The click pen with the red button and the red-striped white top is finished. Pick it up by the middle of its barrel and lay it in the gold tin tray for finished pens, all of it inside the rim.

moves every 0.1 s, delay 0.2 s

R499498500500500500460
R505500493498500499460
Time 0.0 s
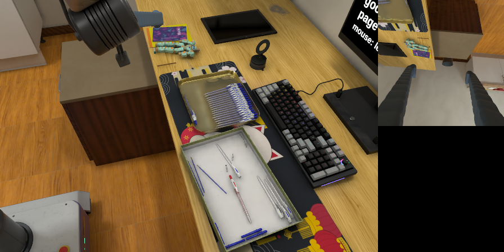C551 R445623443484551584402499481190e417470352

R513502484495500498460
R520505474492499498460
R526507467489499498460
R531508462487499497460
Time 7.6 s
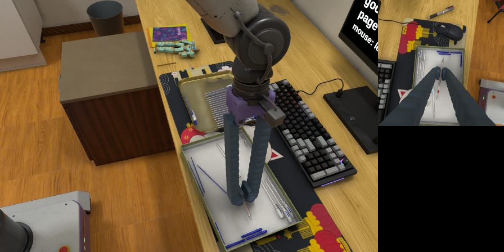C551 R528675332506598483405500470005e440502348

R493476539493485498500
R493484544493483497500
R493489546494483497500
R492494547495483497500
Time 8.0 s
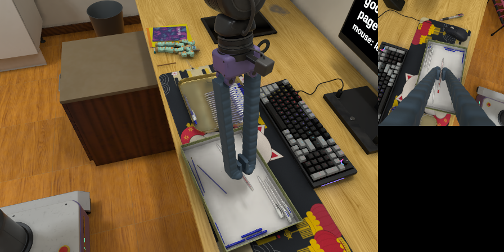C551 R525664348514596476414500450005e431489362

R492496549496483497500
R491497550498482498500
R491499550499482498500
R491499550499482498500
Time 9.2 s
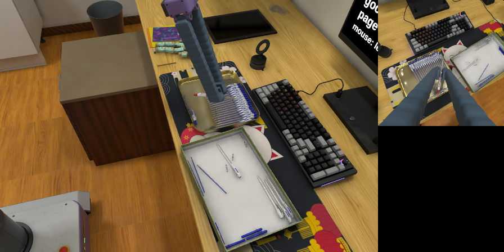C551 R515662412532594491476499403005e416481392

R491502542502484506500
R491506542502484507500
R491510540501484507500
R492514537501486506500
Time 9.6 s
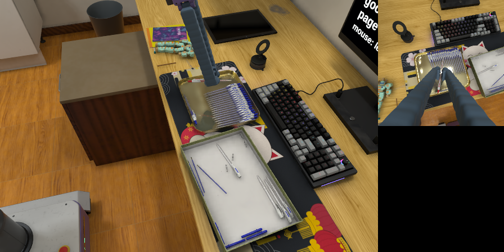C551 R512664430525597499499499400005e417485397

R493518530501489505500
R495520519501493504500
R497519510501496502500
R498512503
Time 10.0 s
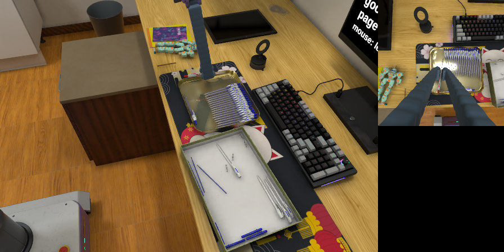C551 R510672443517598502515500401005e421494403

R499502500501499500500
hold
hold
hold
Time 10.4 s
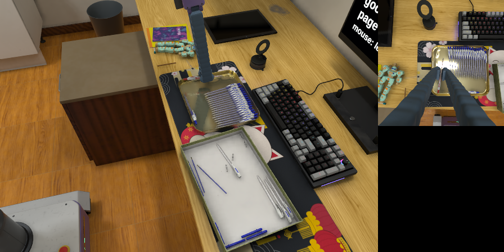C551 R509675444516599503517500401005e423497403

R500498500500500499500
R500500499
R501505498
R502509497
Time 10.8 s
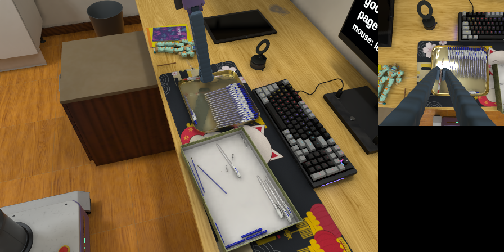C551 R510675444517599503517500401005e423497403

R502510498
R500509499
R500508499
R500507499
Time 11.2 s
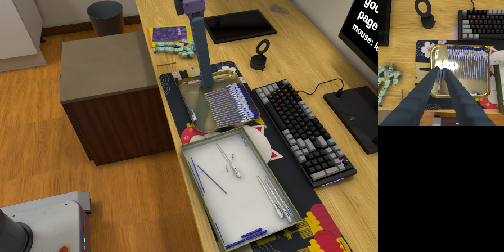C551 R510680443517599503517500401005e425500404

R499506500
R499503500
hold
hold
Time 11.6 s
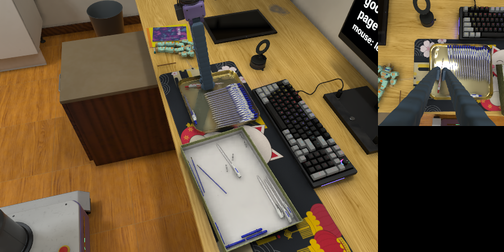C551 R510683443517599503517500401005e426502404

R499498500500500500509
hold
R499497500
R500495500
R499488499
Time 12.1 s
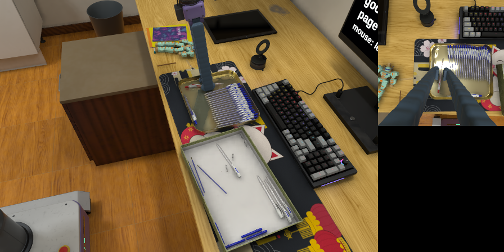C551 R510683443517599503517500401015e426502404

R498479499500500499500
R496468498502500496500
R493461497504500494500
R488457495504500492500
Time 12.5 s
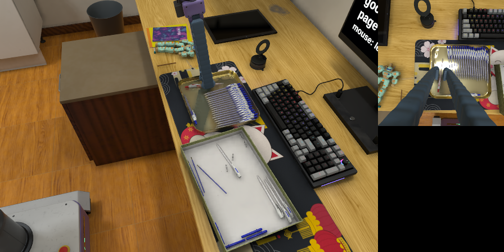C551 R510677443518598504517500402015e422495402

R485458493504500491500
R483463492504500492500
R484471492503500494500
R490484495502500497500
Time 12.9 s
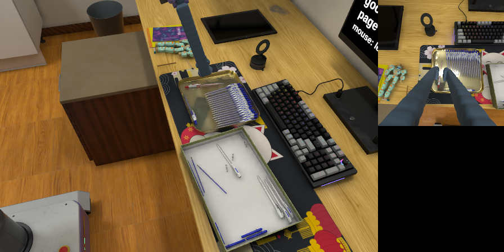C551 R505660440531595510518505402015e409476396

hold
hold
hold
hold
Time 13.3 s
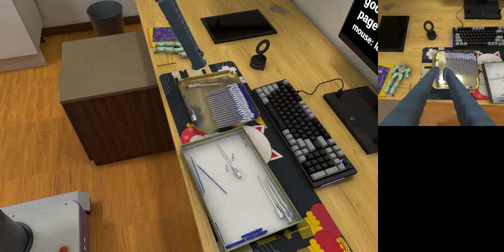C551 R502655438536593513518507402015e406471394

hold
hold
hold
hold
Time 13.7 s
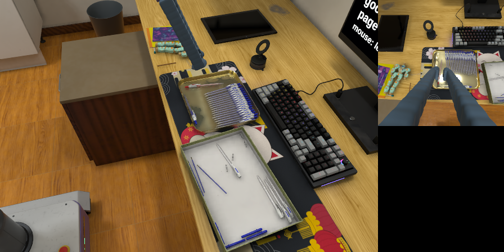C551 R502655438535593512518506402015e406472394

hold
hold
hold
hold
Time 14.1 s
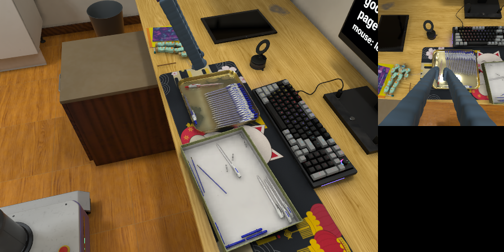C551 R502655438535593512518506402015e406472394

hold
hold
hold
hold
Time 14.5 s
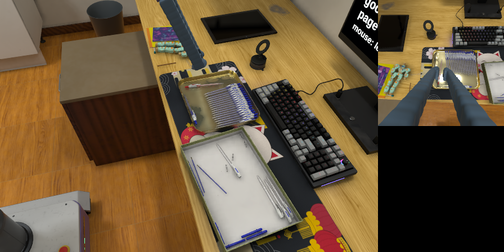C551 R502655438535593512518506402015e406472394

done
